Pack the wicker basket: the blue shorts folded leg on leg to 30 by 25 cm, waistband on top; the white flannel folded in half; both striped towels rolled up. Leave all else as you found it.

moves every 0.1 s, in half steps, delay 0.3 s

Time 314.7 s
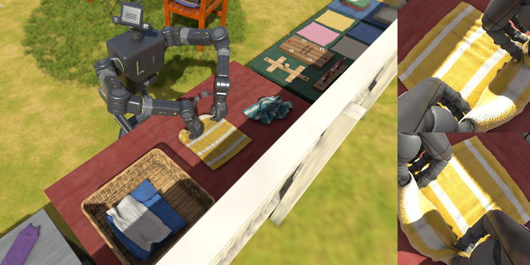C552 R497783465464587534583546468005t516530625i522549625m506551625r487547621l472549610e415712451 L525783491464587534465454582004t515466625i523446626m505448626r487453622l473451610e533711574

R512514488517500515500 L512514488517500515500
R507510493512500510500 L507510493512500512500
hold
R498502500501500504500
R498498500
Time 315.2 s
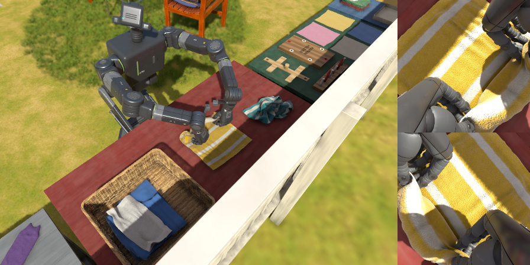C552 R501786462452574547574563477005t516530625i522549625m505551625r487547621l472549610e428722457 L528786488451574547474437573004t515466625i523446626m505448626r487453622l473451610e528721560

L500500502
hold
hold
hold
R500492500500500498500t503539483i497482491m500493496r500503501l500503500 L500492500500500498500t504464483i497518492m500510495r500498500l499498500
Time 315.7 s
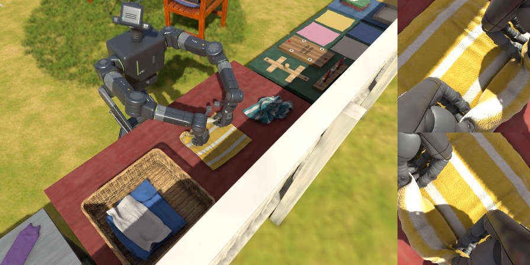C552 R501787462450572548572565477005t516530626i522549625m505550625r487547621l472549610e431724459 L529787488450572548475435572004t515466625i523446626m505448626r487453622l473451610e526723557

R502486498497500494500t501520493i499501499m499507500r499512502l497512502 L504486497497500496500t502484493i498501498m499495499r499488501l497487502
R505476493490500489500t499493499i500525502m499522501r498529502l498526502 L505476495490500491500t501511499i500479500m500482500r498473502l497473502e508478509
R507470493486500486500t499480499i500529501m500525501r499530501l501531500e482468489 L507472495486500486500t500526500i503477500m501471500r500467501l500472500e512466522
R505468495481500481500t499475500i499524499m500520500r501519499 L505466495481500481500t500530500i501479499m501476499r501478499
R504464497478500477500t500484500i499515498m500514500r502509498 L503464495478500477500t500517500i500487499m500486499r502489498l502491498
R498466500476500476500t500495500i500506499m500507500r501505498l501505498 L500466502476500476500t500504499i500495499l502493499
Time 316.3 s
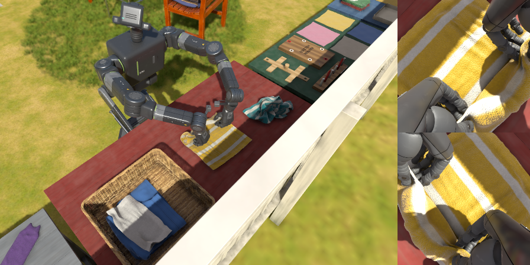C552 R502785461452575546574562476012t516532624i521558626m504560625r486560623l469562612e430722458 L529785487452574546473437573009t515464623i520438626m503440626r486440623l470438612e526722558

R496466503478500475500 L497468505476500476500t500499500l501495499
R493468507478500477500t500501500 L493468507476500476500m500501500
R491468508478500477500r500501500e460458493 L491468508476500476500m500501500
R491472510476500476500 L491472510476500476500e505456540
R491476510476500476500 L491476510476500478500
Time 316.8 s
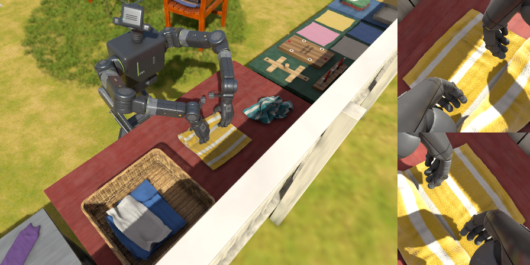C552 R503778459467589531584543467058t515510625i521583625m504583626r487583621l472585609e420712454 L531778486467589532464457583058t515490624i521417625m504416625r488417622l472415610e531711568

R489484510476500476500 L491484510478500477500
R489492510478500477500 L490492512478500477500
R488498510478500477500 L488498512478500475500e501478528
R486498514476500476500 L486498514476500476500e507494529
R485500517476500476500 L484500515476500476500e508502525
